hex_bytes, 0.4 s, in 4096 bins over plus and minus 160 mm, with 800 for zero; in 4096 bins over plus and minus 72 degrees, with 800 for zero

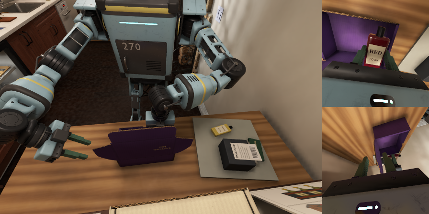R -251 467 223, 64 76 8, -11 -2 99, 41. L 7 549 349, 1 100 1, 100 -1 4, 50. Base. Camera 1495, 2 74 67, 100 -2 0

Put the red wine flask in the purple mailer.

800800800800800800A1A70236783580C7F979293D800800800
